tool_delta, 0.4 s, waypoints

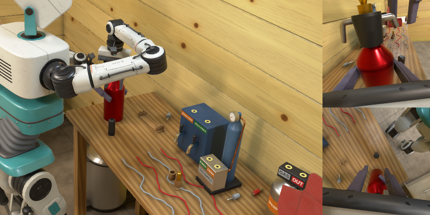R -124 902 1762, 0 100 0, -99 0 14, 52. L -116 1006 1873, 73 34 -59, -63 0 -78, 91. Base. Camera 1131, 4 49 87, 100 -9 0

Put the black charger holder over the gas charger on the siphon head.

R522497616500500465500 L500500501500500500484 B500500500
